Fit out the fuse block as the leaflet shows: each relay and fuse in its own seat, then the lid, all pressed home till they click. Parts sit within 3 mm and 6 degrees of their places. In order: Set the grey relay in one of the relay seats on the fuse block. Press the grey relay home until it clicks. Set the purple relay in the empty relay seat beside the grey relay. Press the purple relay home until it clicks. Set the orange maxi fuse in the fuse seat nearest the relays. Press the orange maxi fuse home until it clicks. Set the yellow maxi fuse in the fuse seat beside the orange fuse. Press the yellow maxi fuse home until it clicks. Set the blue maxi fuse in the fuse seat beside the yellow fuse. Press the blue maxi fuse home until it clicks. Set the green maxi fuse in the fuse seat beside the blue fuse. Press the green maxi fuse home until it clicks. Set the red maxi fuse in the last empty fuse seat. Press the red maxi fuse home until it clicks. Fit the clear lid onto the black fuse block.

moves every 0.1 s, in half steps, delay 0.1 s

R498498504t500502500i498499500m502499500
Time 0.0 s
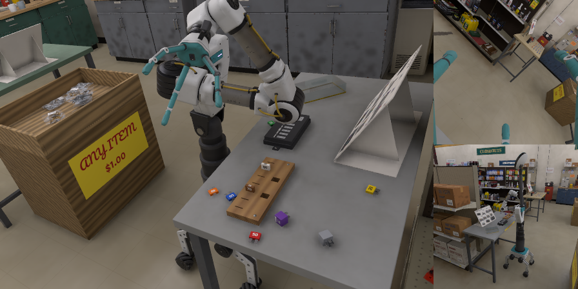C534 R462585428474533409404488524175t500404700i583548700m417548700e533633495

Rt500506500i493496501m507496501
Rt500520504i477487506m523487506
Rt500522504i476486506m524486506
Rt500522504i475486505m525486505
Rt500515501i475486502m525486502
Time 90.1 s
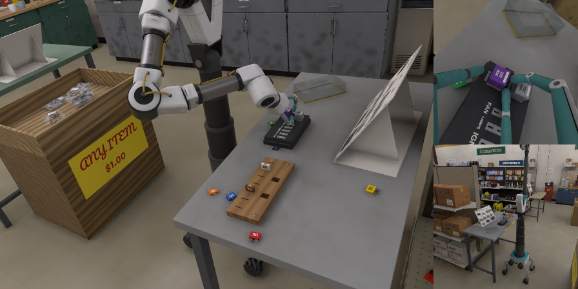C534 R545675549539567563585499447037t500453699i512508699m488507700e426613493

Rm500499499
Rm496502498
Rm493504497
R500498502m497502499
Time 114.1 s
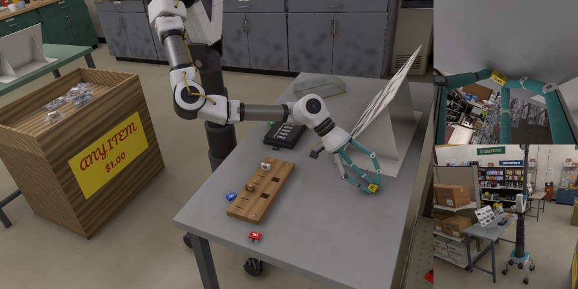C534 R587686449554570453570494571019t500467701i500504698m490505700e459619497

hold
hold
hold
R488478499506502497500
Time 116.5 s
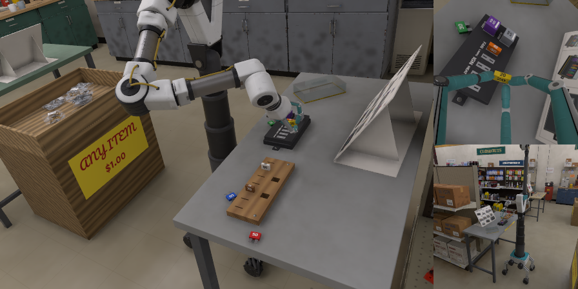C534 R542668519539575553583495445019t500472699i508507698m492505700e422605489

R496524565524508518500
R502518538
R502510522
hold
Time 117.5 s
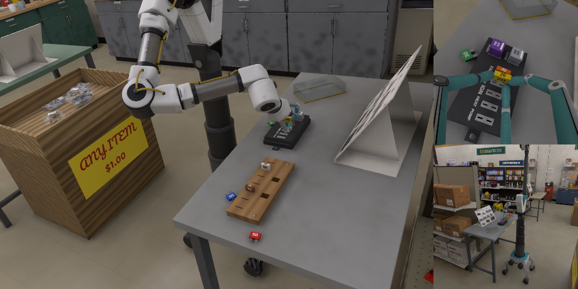C534 R541671530535571562580512441019t500472699i508507698m492505700e424610491

R494514501503516508500
R498512502
R500510504
R503508506
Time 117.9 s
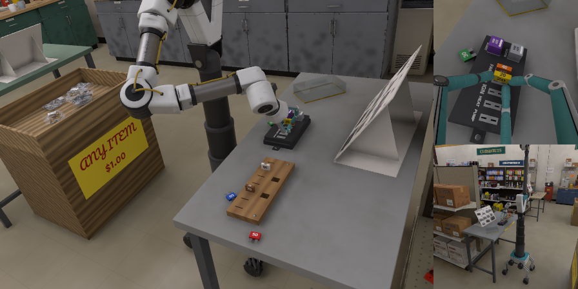C534 R540674529537571560575515436019t500472699i508507698m492505700e423610492

R501508506
R500508504
R500510502
R502508500
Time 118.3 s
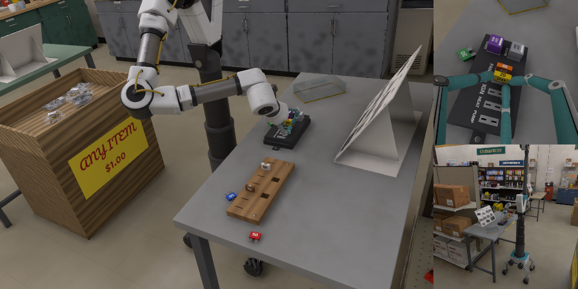C534 R540675530537571560575516436019t500472699i508507698m492505700e423610492

R502506500
hold
hold
hold
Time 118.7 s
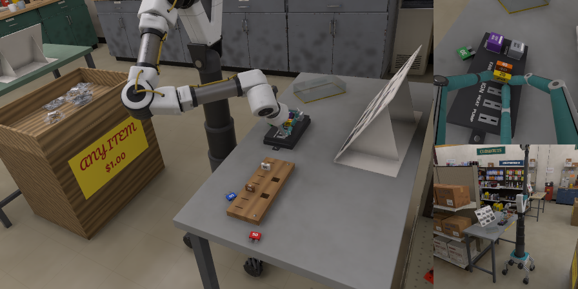C534 R541676529537571560575516436020t500471699i509506698m492505700e423611492

Rt500481500i497497503
Rt500480500i493494502
R500502504t500479500i491493502
Rt500491500i494497501
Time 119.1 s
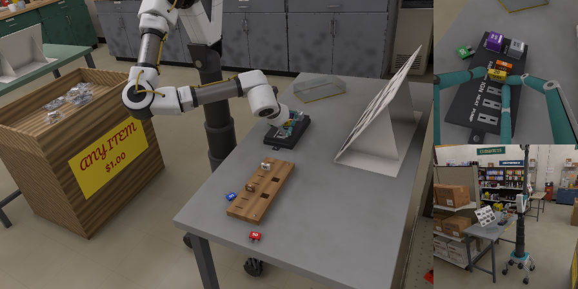C534 R541676529537571560575516436028t500454699i506502700m493504699e424611492

Rt500503500i498499499
Rt500508500i501502497
Ri508505498
Rt500504500i509505497m499499500
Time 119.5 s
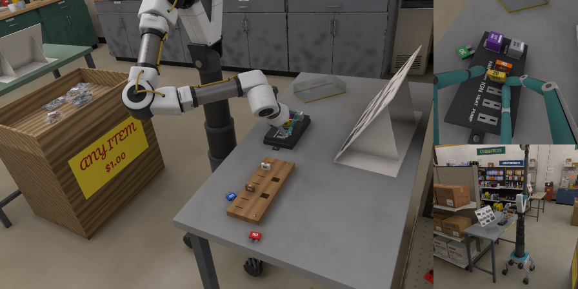C534 R541676529537571560575516436027t500455699i505503700m493505699e424611492

Ri506503499m498499501
Ri499499500m497499501
Ri496497501
Ri496497501m496500501
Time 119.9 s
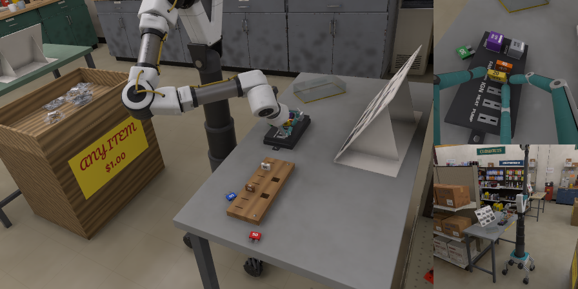C534 R541676529537571560575516436030t500457699i512507698m493504699e424611493

Rm496501501
hold
R500496502m496503501
R502478502
R506460499496498498500m496504502
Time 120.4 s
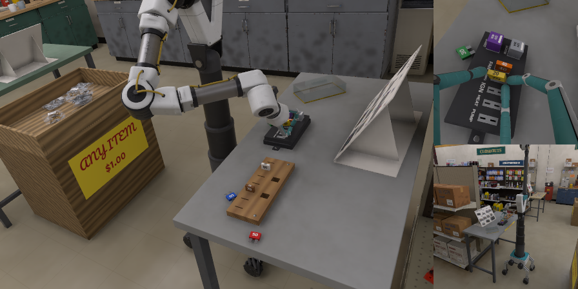C534 R541676529537571560575516436028t500457699i508504699m492504699e424611492

R518442498472490483500m499502501
R528438497446480467500m502499499
R530448501438476462500t500499500m503498498
R528464501444480465500m503498499
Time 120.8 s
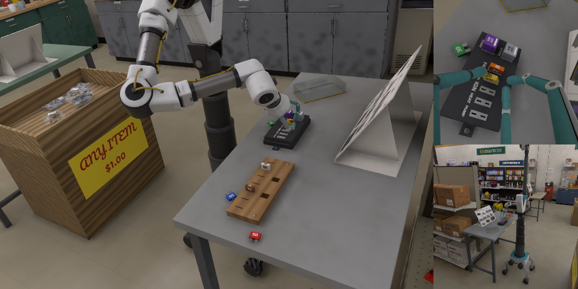C534 R544669528540576551579499439029t500457699i508504699m490506700e423609491

R520484504464486478500t500498501
R510502503m501499500
R506512503
R506518503496500496500
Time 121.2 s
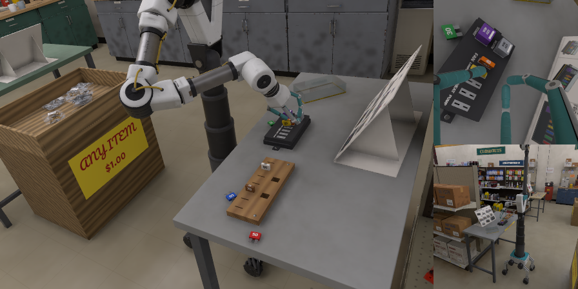C534 R547667527546580539582478448029t500455700i508504699m492505700e423609491

R507522505
R504526504t500498500
R502528502t500496500
R500530500t500492500
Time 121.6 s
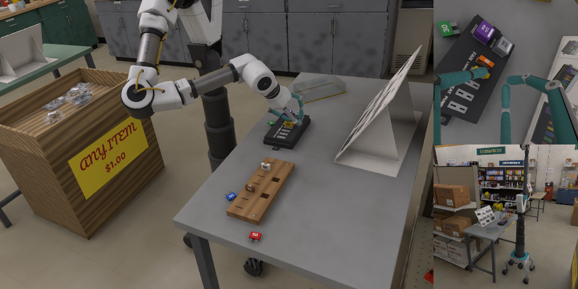C534 R548669527547580538582476448027t500459699i508504699m492505700e423610492

Rt500488501
Rt500484502
R498504502498500500500
R498488504t500489503
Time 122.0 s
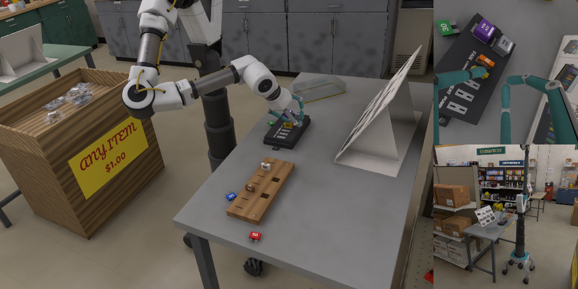C534 R549670527547579539582477448028t500456698i508504699m492505699e424611492

R497464506t500490503
R497446506
R498448504t500503500
R498466504t500508498
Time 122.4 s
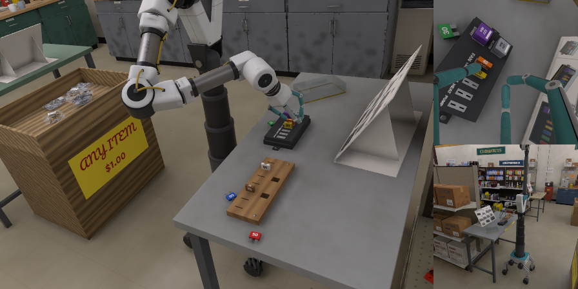C534 R548665527547580538582477448035t500446702i508504699m492505699e424610492

Rt500508498
Rt500505499
hold
hold
R489486491503506508500
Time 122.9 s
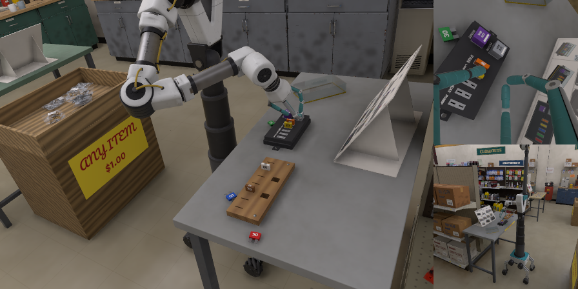C534 R548662527547580538582476448029t500455700i508504699m492505699e423608491

R476476478508516515500
R455472454513530529500
R437476436518542540500
R422482421521552550500
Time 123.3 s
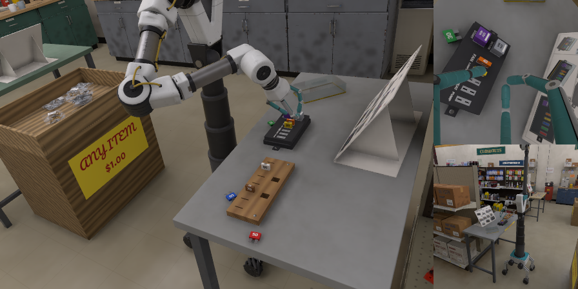C534 R545660524544582537580483442029t500455700i508504699m492504699e422605489

R415490412522558556500
R410496408520564558500
R408500409518566560500
R406502407514568559500
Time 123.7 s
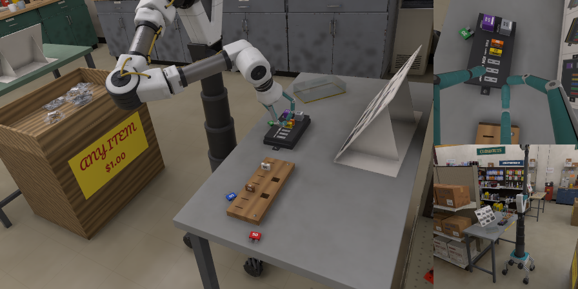C534 R532659511532588536560511421029t500455700i508504699m492504699e418596485

R406506407510568559500
R406508407506568558500
R408510407504570558500
R408512407500570558500
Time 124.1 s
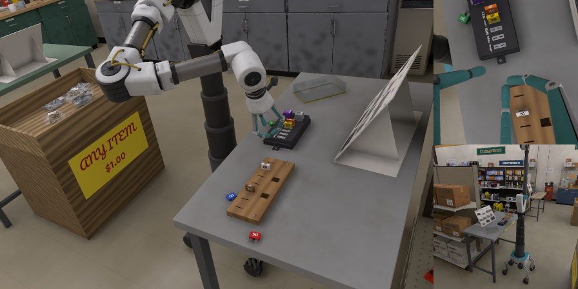C534 R519660498518592534527529408029t500455700i508504699m492504699e414588483

R408514407496572557500
R408516409491572555500
R406518409487572556500
R406520409485572554500
